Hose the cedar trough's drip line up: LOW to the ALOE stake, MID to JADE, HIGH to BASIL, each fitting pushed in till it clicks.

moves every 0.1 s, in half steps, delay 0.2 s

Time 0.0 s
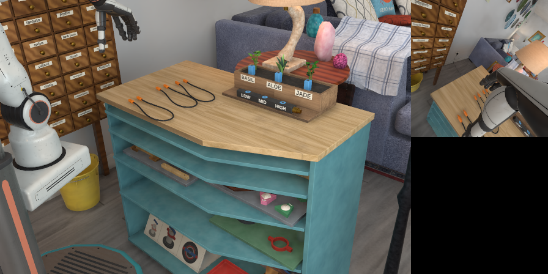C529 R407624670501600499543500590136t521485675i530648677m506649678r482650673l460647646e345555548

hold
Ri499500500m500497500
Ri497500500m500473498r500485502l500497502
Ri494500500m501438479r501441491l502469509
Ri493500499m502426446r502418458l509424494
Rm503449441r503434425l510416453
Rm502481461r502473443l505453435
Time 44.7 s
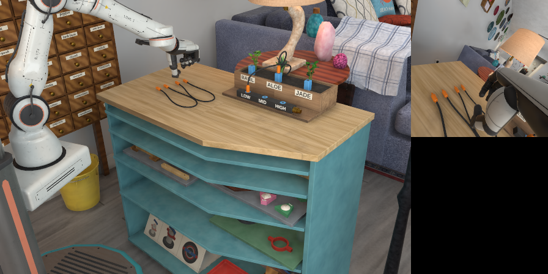C529 R466664681501596527544476586012t524543655i524591657m509562605r486557594l470556585e381560581

R452534524498518529500
R455538522497516528500
R458544523495510522500
R467542519495502513500
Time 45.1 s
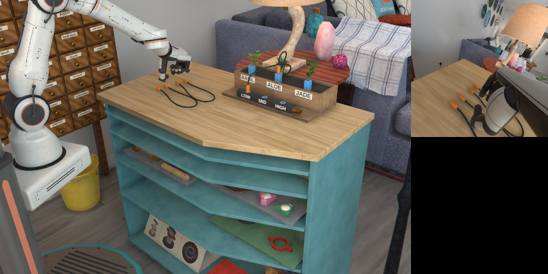C529 R454671687482595527559489580012t524543655i524591657m509562605r486557594l470556585e381561585

R482534513496498506500
R492520506
hold
R497498499500500500500
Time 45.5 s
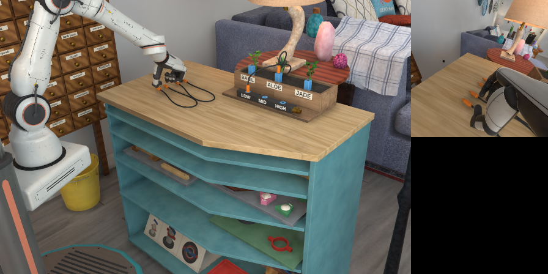C529 R446680691472593524563499577012t524543655i524591657m509562605r486557594l470556585e384563590

hold
hold
hold
hold
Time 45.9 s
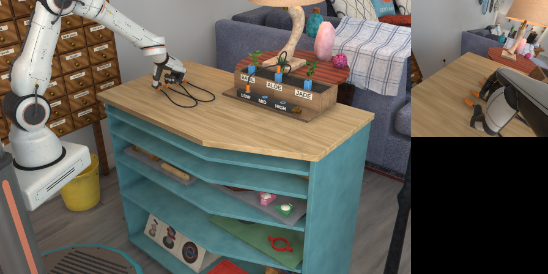C529 R446682692471593523563500578012t524543655i524591657m509562605r486557594l470556585e384564590

hold
R501500497
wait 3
R485502505500502500500
R471508513
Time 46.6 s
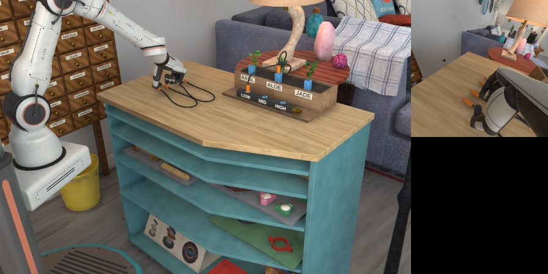C529 R446682692471593523563500578012t524543655i524591657m509562605r486557594l470556585e384564591

R466512517500504500500
R468516517
R478518505
R490518498
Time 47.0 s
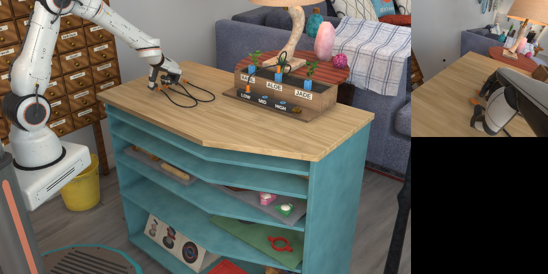C529 R440684695471593524565500576012t524543655i524591657m509562605r486557594l470556585e383564592

R494512492
R490508487
R488508483
R489510485
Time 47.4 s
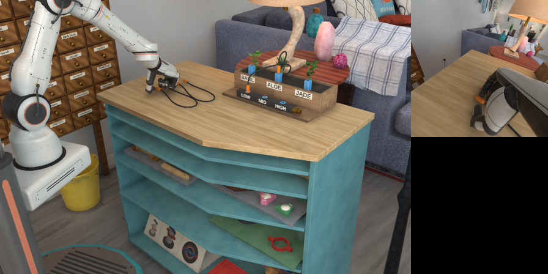C529 R438688695471593524565500576012t524543655i524591657m509562605r486557594l470556585e383564593

R492512488
R495508494
hold
hold
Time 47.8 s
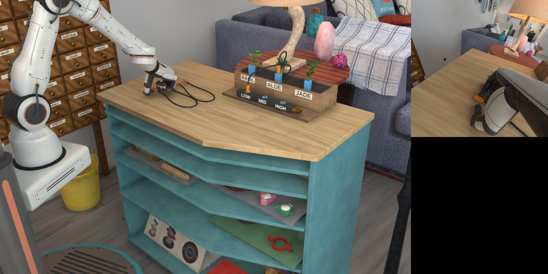C529 R436689693472593524565500576011t525544654i525590657m509562605r486557594l470556585e382563592

hold
Rt499498501i500501500
hold
R497502497
Rt499503501i500496501
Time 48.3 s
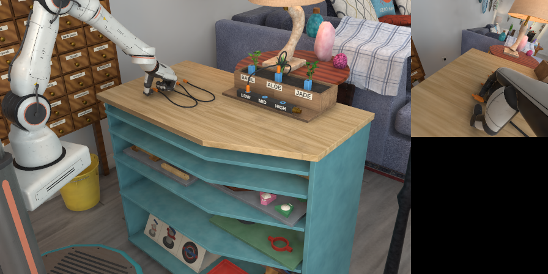C529 R436690693472593524565500576011t525544654i525590656m509562605r486557594l470556585e382563592

hold
Ri500495500
Rt500503500i501495500
Ri501495500
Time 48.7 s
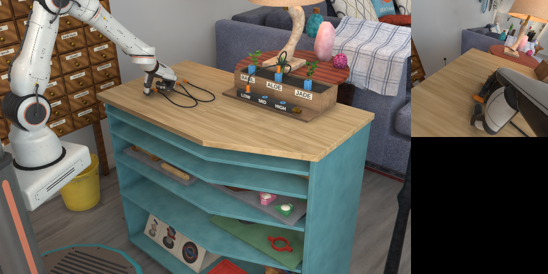C529 R436689692471593524565500576008t525546654i525588657m509562605r486557594l470556585e382563592

R499502498i501495500
Rt499503500i500495500
Ri500495500
Rt499499500i499500500
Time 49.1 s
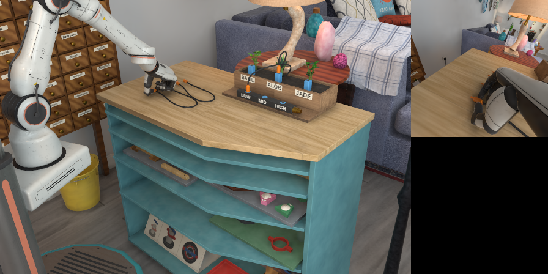C529 R436690692471593524565500576003t525548654i526583657m509562605r486557594l470556585e382563592

Rt500501499i500498498m500500499r500500499l500500499
Rt500504498i501495497m500500495r500500496l501500496
Rt500506498i501494497r500500496
Rm500500495r500500496l501501496
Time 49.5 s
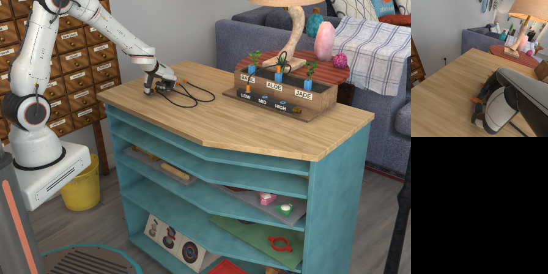C529 R436690692471593524565500576001t525549654i526581656m509562605r486557594l470556585e382563592

Rt500507498i501494498m500500496r500500496l501501496
Rm500500496r500500496
Rm500500496r500501496l500501497
Ri501494497m500500496r499501496l500501497
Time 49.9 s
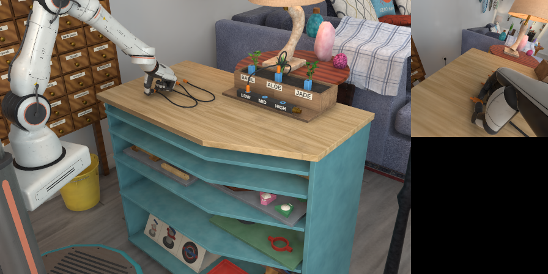C529 R435690692471593524565500576000t525550653i526579656m509562598r486557588l470557579e382563592

R500496496t501514494i502488493m500501496l500501497
R504486489t503523489i504480487r499502498l500501498
R513474475501500497500t504525487i505477485m500501498r500502498l500501498
R523468453500498496500t503520490i504480489m500501497r500501497l500501497
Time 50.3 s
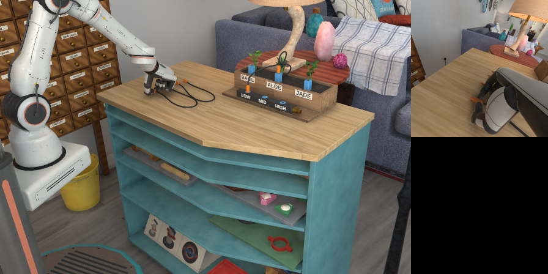C529 R436690692471593524565500576000t524551654i526579656m509562593r486557583l470558575e382563591

R531468432500494491500t503516493i503484492m500501496r500501496l500501497
R538472417498492486500t502515493i502486492m500501497
R541478411496490482500t503518491i500483490r499502499
R542482413496488482500t504521488i499482488m500500501r499502500l500500501
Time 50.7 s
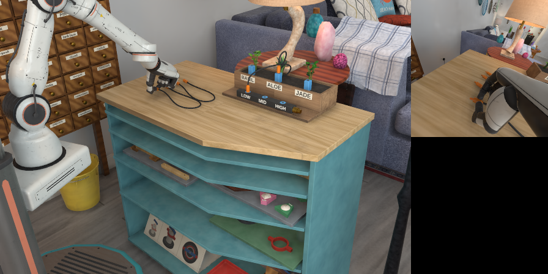C529 R439684685474593524564498577000t524552654i527578656m509564590r486559580l469559572e379560585

R544484412498488481500t505523487i505479487
R546488412498488481500t505526486i505477485
R546490412496490482500t505527485i505476484
R549490413496490482500
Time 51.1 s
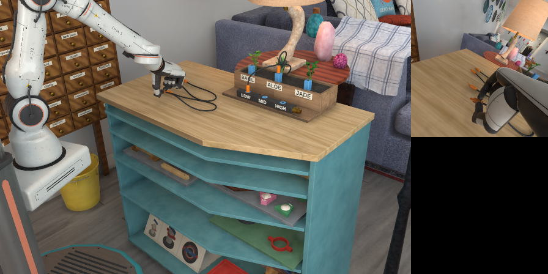C529 R451679663487597522556489582000t524551654i526578656m509564588r485561579l468560572e375557576

R549490414496490482500
R551492414494490483500
R551492414494490483500
R552492415496490482500
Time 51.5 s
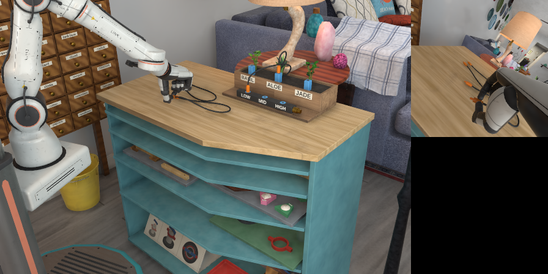C529 R460677646498598520548483586000t524552654i526578656m509564589r485561579l468560572e375556570

R555490416496490482500
R556490420496490482500
R558492419496490482500
R561492420495490480500
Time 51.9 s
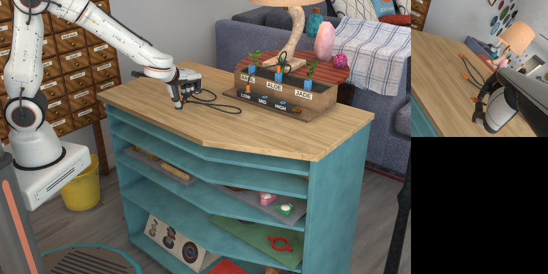C529 R474675625511598519538478590000t524552654i526578656m509564589r485561579l468560572e377557566

R561492425495488480500
R563490426497488479500
R564490428497490477500
R568490432496488476500
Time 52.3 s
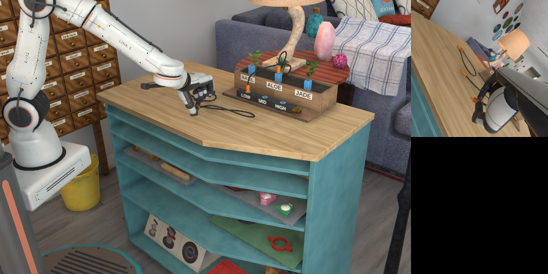C529 R488673608524595519526475593000t524552654i526578656m509564589r485561579l468560572e384559562

R572488440498486475500
R577486446497486473500
R577486457496486471500
R575486471497484469500
